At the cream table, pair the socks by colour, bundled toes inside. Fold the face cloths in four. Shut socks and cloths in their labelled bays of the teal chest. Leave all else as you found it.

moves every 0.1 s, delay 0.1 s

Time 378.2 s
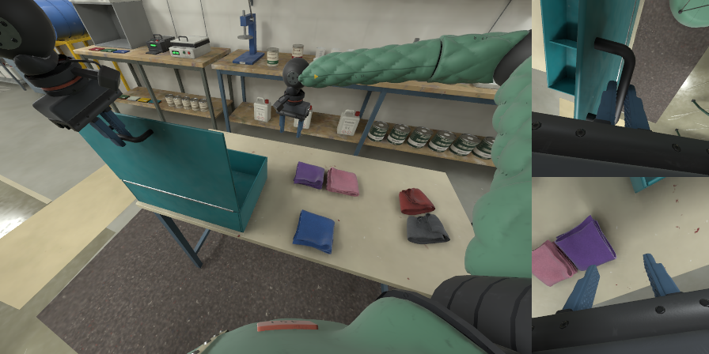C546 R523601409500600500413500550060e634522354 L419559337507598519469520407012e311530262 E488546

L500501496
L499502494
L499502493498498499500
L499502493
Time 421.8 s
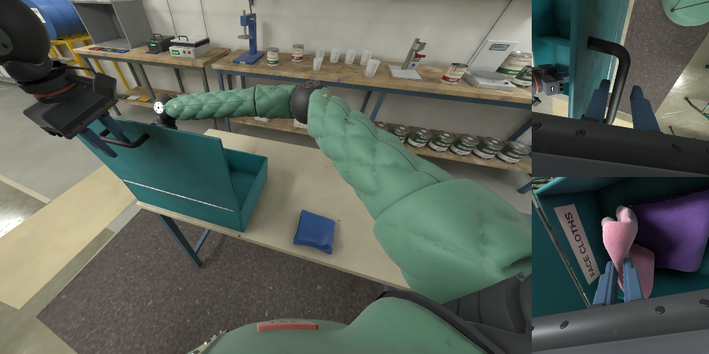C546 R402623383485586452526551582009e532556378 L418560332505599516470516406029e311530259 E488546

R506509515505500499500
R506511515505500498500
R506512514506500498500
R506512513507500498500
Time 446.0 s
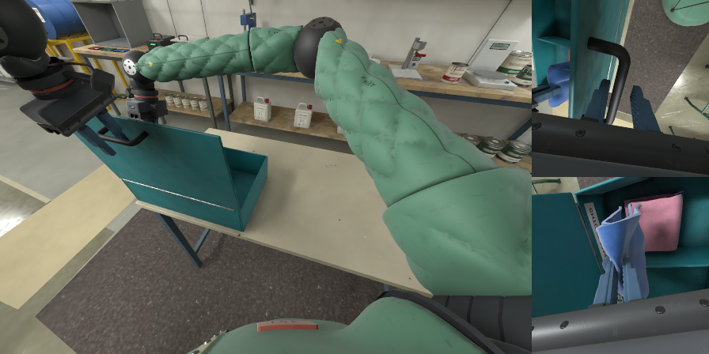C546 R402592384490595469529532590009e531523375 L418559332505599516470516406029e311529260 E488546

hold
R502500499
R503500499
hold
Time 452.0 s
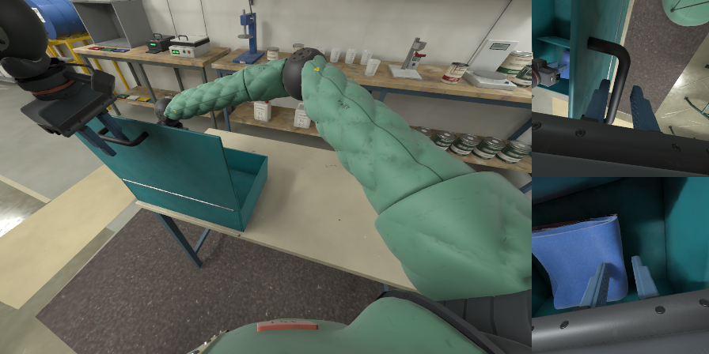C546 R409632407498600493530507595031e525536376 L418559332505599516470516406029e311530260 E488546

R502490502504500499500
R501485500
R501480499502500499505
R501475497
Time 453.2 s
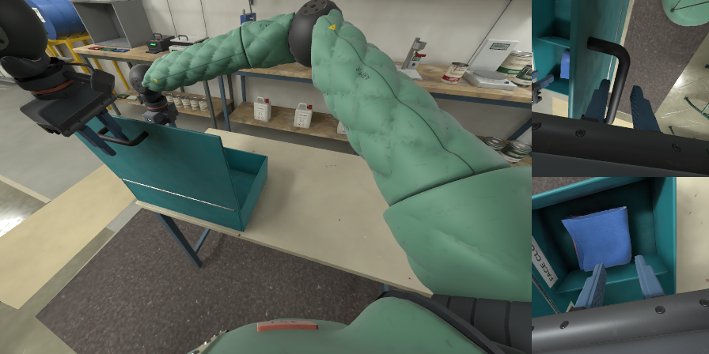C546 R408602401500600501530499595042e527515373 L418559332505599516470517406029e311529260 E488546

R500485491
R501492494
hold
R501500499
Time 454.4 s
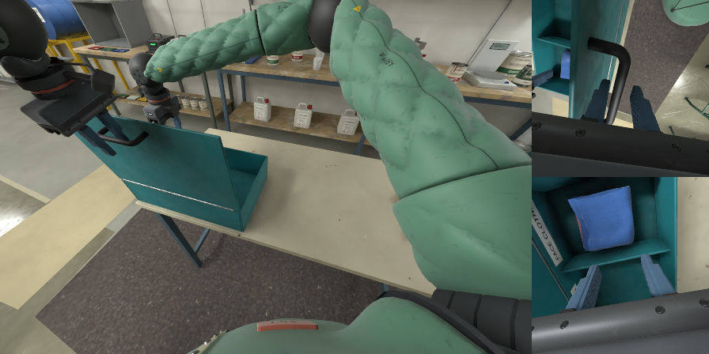C546 R417595395500600501530499595056e538509373 L418559332505599516470517406029e311529260 E488546

R551500488e545491500
R551500488499499500507e545493499
R552501488
R552500488499500500503
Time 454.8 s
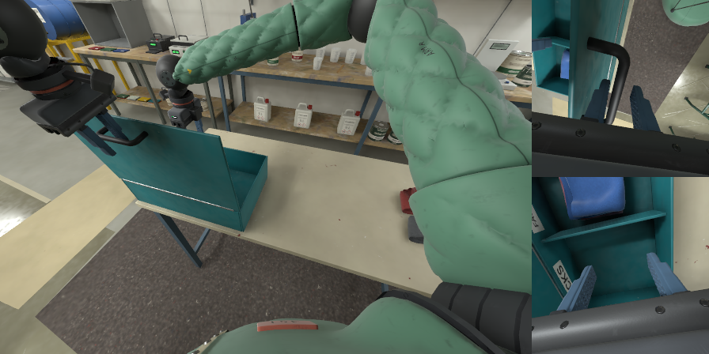C546 R438595390499600501529500596069e558504373 L418559332505599516470517406029e311530260 E488546

R553501488
R552500489500499500503
R552501490e546498491
R552502490499499499504e545500490
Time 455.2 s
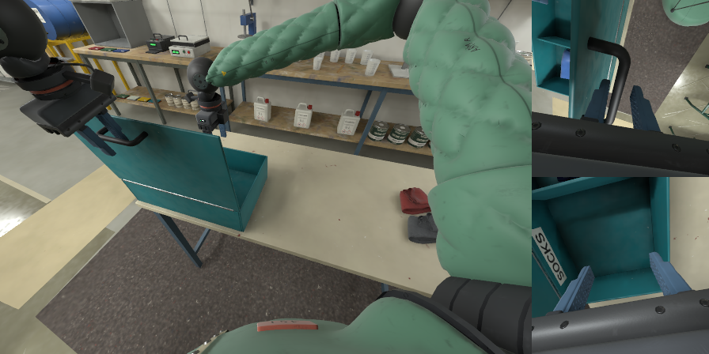C546 R460595385499600501528500596075e580503370 L418559332505599516470517406029e310530259 E488546

R554503490e548501488
R554503490500500500503e550502485
R554503490500500500500e549504483
R554504490500499500503e548508482
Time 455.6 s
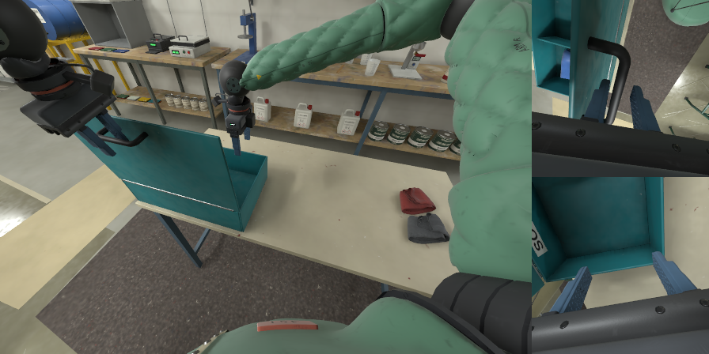C546 R481596381499600500527500596082e601502365 L418559332505599516470517406029e310530259 E488546

R553504491e548508480
R554504492500500499503e549509478
R553505491499500499500e548511476
R553505491499499500503e548512473
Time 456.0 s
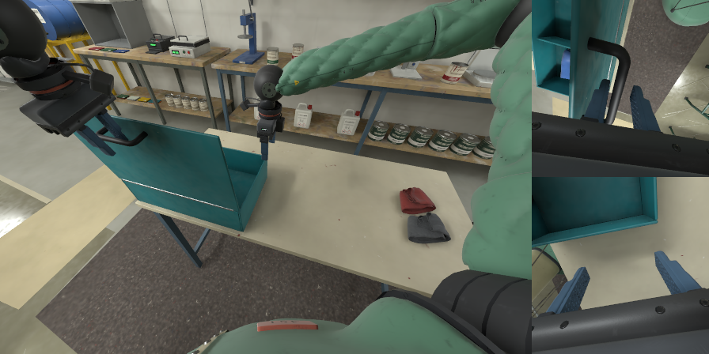C546 R504597378499600501527500596088e623505355 L418559332505599516470517406029e310530259 E488546

R553505492e548514470
R553505492500500499504e546516469
R552507491500500499500e544518467
R553506491500500499503e546519463
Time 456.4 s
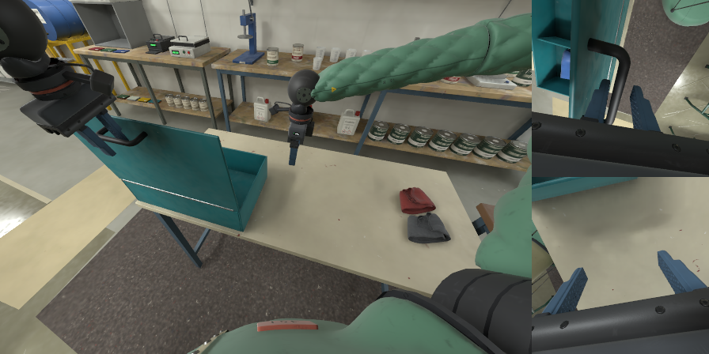C546 R526599374499600500526500597095e643511343 L418559332505599516470516406029e310530260 E488546

R552506491500499500500
R550506491e542534461
R551507491e540537458
R551507491500500499504e537533456
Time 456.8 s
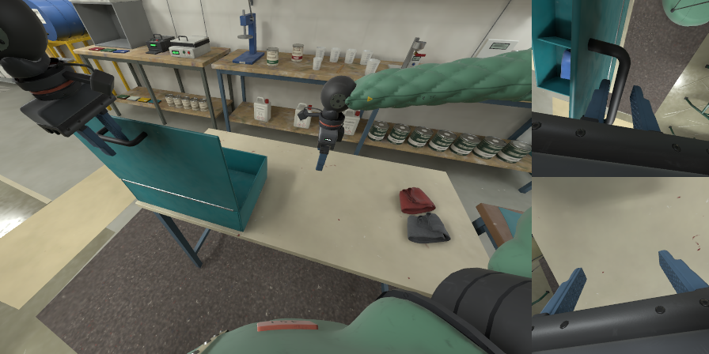C546 R548602371499600500525500597098e663522325 L418559332505599516470516406029e310530260 E488546

R550507490e532527455
R548507490
R549508491
R548509491500500499503
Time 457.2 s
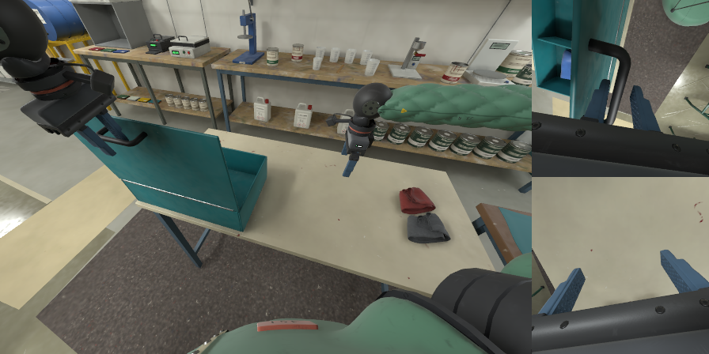C546 R569605367499600500525500597102e678536305 L418559332505599516470516406029e310530260 E488546

R548510491
R548511491
R547511491500500500500
R548511490500500500503
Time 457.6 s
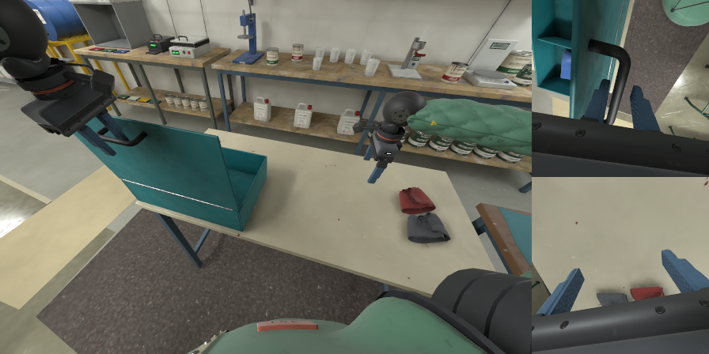C546 R589609364499600500524500597105e687549284 L418559332505599516470516406029e310530260 E488546

R546511490e507527457
R545512491e505528459
R540511492e502523466
R535510493e501516472
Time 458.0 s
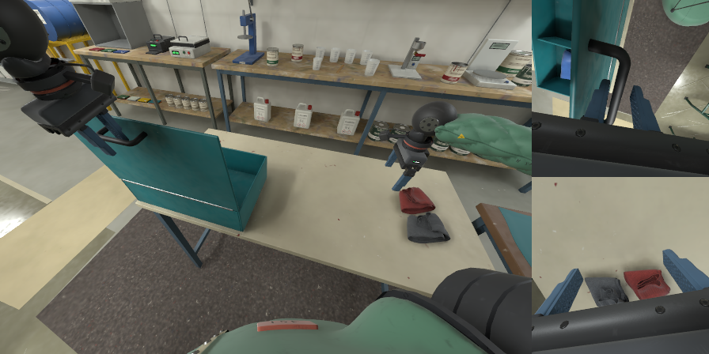C546 R610613360499600500524500597108e690562264 L418559332505599516470516406029e310530260 E488546

R527508494e500512479
R519506495
R509502497
R502501499
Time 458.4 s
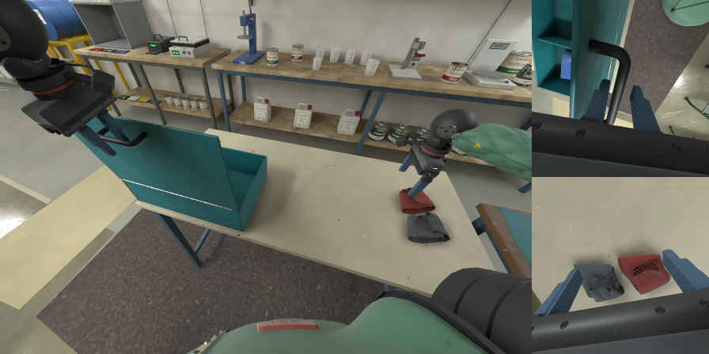C546 R622617358499600500524500597108e691568253 L418559332505599516470516406029e309530260 E488546

hold
hold
hold
hold
R499500498
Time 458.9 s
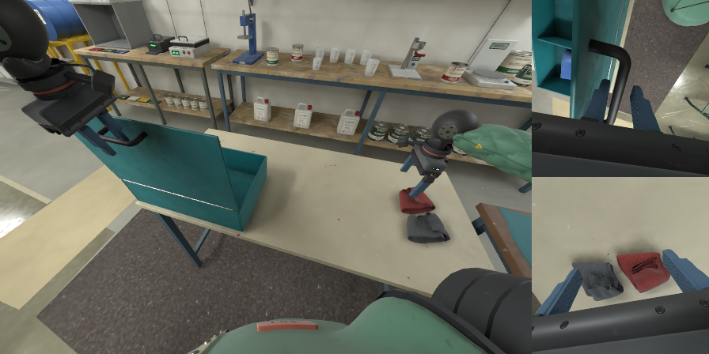C546 R622617358499600500524500597108e691568252 L418559332505599516470516406029e310530260 E488546

R498500498
R498500499
hold
hold
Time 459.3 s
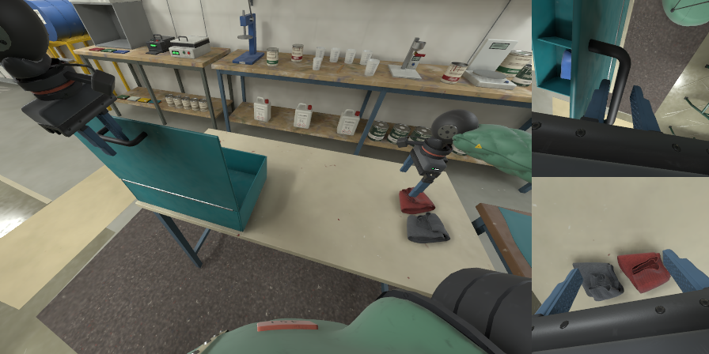C546 R622617358499600500524500597108e691568253 L418559332505599516470516406029e310530260 E488546

hold
R506502500
R513505501500498500500
R520508502500496500500
R526510503500495500500e500507489
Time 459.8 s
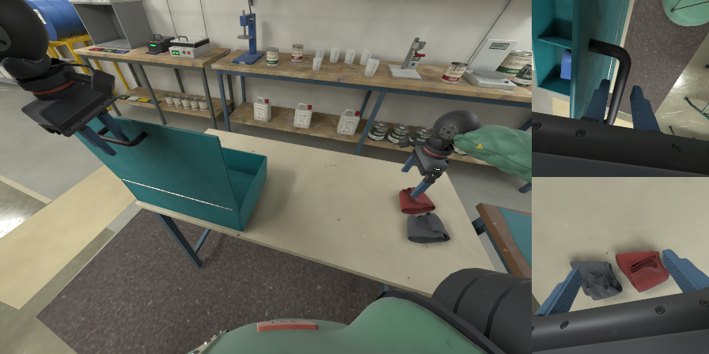C546 R625618358499600500523500597108e691568251 L418559332505599516470516406029e310530260 E488546

R531513504500495499500e500508488
R533515504501494499500e499506490
R530517504500493500500e500503491
R525516503500493500500e500502494
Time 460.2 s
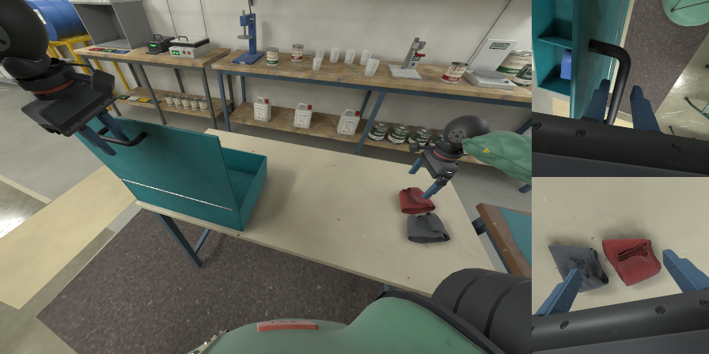C546 R637623360500600500516500599108e690571246 L418559332505599516470516406029e309530260 E488546

R520516502500493499500e500500497
R516518500501493499500e500499496
R512517500501495499500e500500497
R509518499500497500500
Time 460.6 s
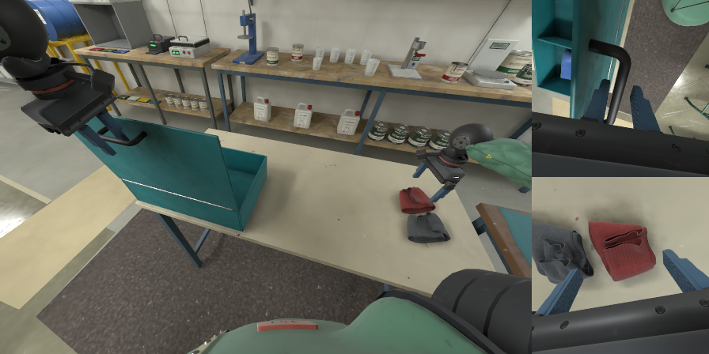C546 R646630362500600500505500600108e690571244 L418559332505599516470516406029e309530260 E488546

R506516500500498500500
R504514499e501493503
R501510499e502489502
R500507499500499500500e501491505
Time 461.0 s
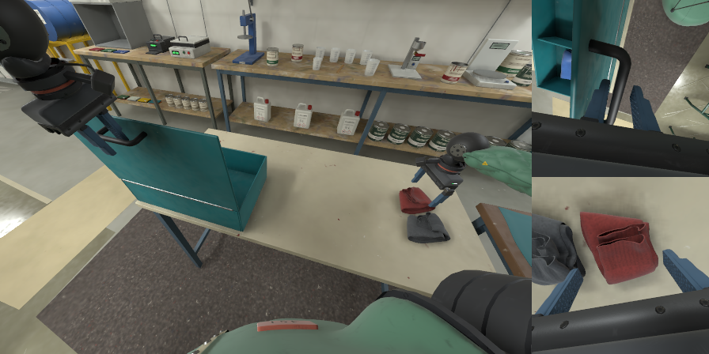C546 R649637362500600500502500600108e690570244 L418559332505599516470516406029e309530260 E488546

R500504499e501494503
hold
hold
hold
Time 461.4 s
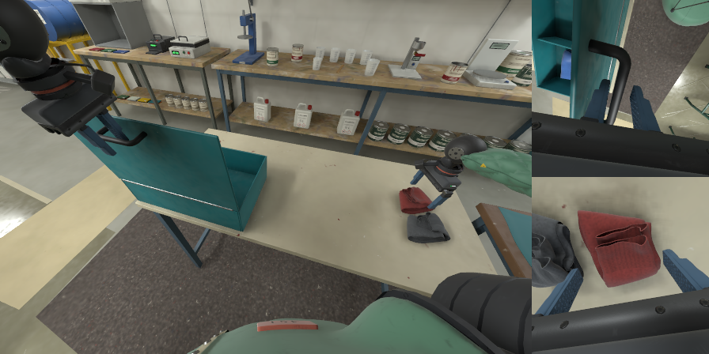C546 R650639362500600500501500600108e691568244 L418559332505599516470516406029e309530260 E488546

R499503500
R499507500
R499511500
R500514500
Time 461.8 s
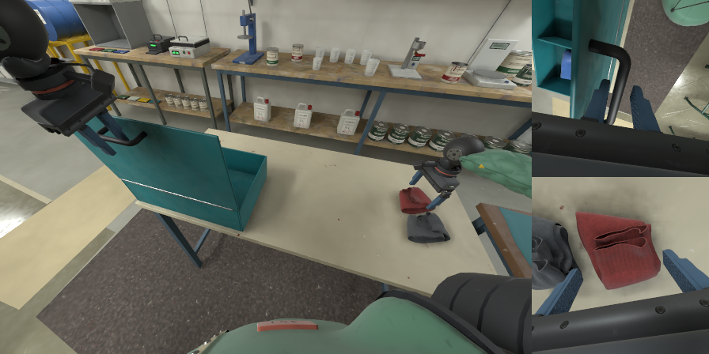C546 R650641362500600500501500600108e691567245 L418559332505599516470516406029e309530260 E488546

R500515500501500500500
R500516500e501490507
R499514500e501488509
R499512500
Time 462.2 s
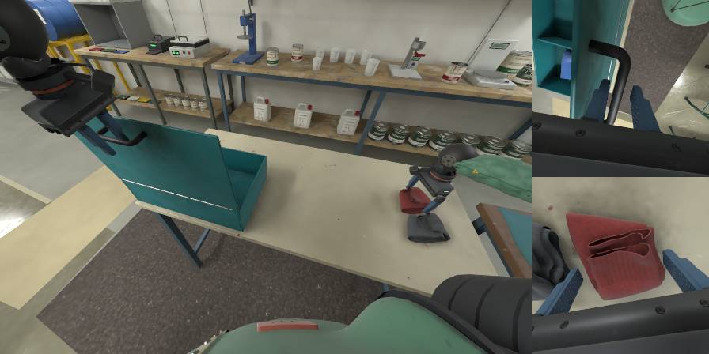C546 R650648363500600500501500600108e691565247 L418559332505599516470516406029e309530260 E488546

R499509499
R500507499
R500504499
R500502499e500496505
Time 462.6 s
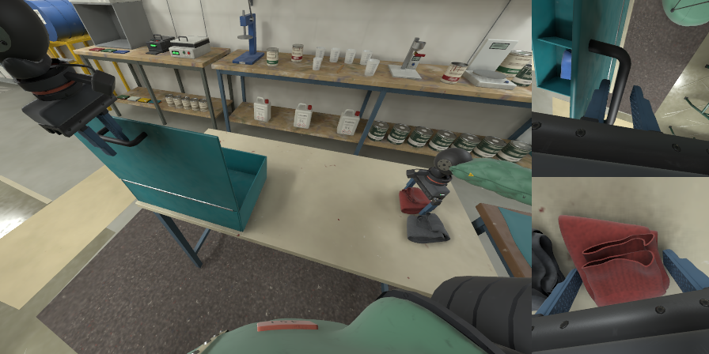C546 R650652363500600500501500600108e691563249 L418559332505599516470516406029e309530260 E488546

R499501499e501495502
hold
hold
hold
R500500499500500500497
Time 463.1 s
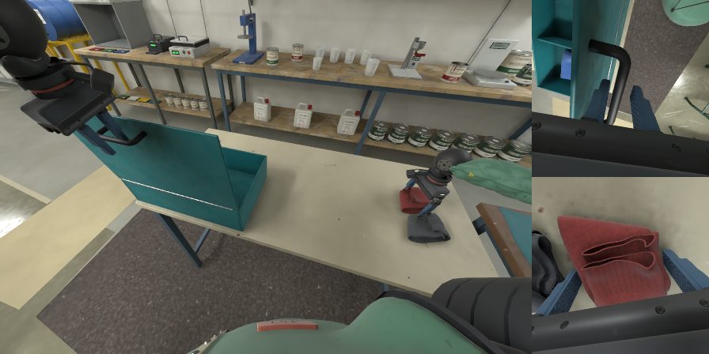C546 R650651363500600500501500600108e691562249 L418559332505599516470516406029e309530260 E488546

hold
hold
R499500499500500499496
hold
R499500499501500500497
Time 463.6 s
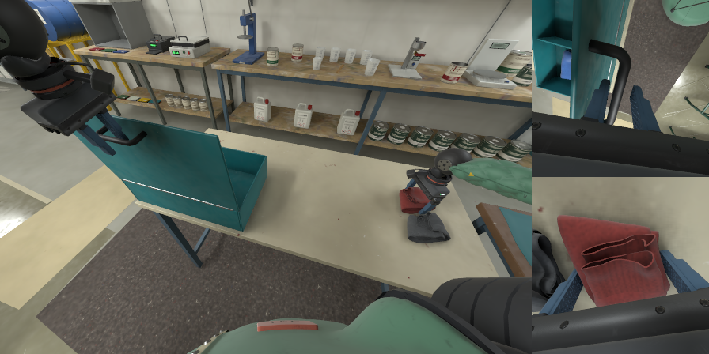C546 R650651363500600500501500600101e691562249 L418559332505599516470516406029e309530260 E488546

hold
R500500499500500500497
hold
R499500500500500500497
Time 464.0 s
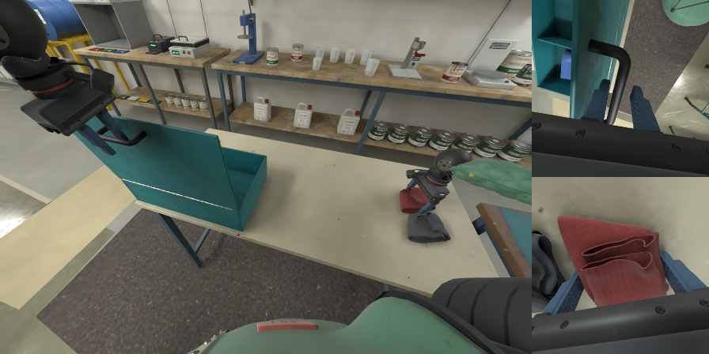C546 R650651363500600500501500600095e691562249 L418559332505599516470516406029e309530260 E488546

R499500499
R500500499500500500497
hold
R499500499500500500497
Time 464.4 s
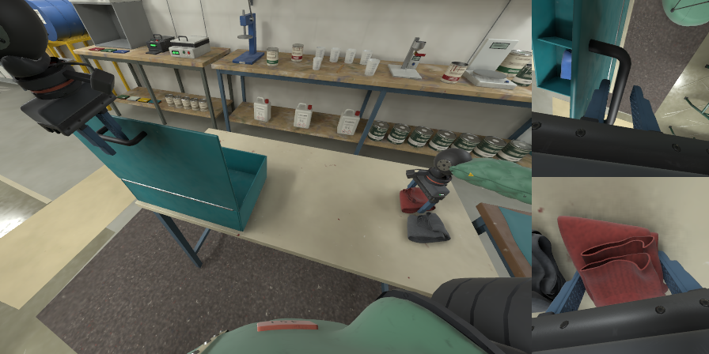C546 R650651363500600500501500600089e691562249 L418559332505599516470516406029e310530260 E488546

R499500499
R500500499501500500497
R500500499
R499500499500500500497
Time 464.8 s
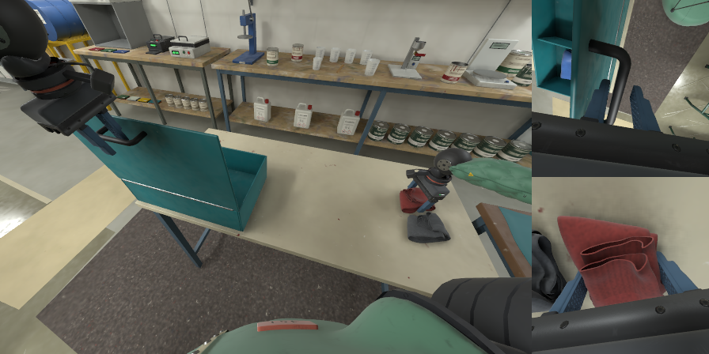C546 R650651363500600500501500600084e691562249 L418559332505599516470516406029e309530260 E488546

hold
hold
R500500499500500500497
hold
